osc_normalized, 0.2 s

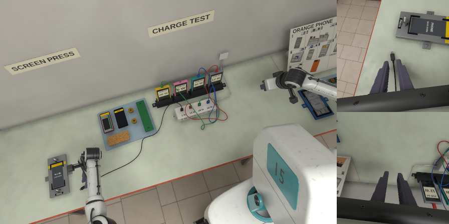R 490 -404 191, 42 -11 -90, 25 97 0, 24. L 502 572 41, -7 48 -87, 99 15 0, 21. Base. Camera 105 226 1215, 42 -13 -90, -44 -90 -7

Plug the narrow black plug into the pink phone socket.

[0.000, 0.000, 0.000, 0.000, 0.000, 0.000, 0.63, -0.015, 0.086, -0.095, 0.000, 0.000, 0.000, 0.68, 0.000, 0.000, 0.000]
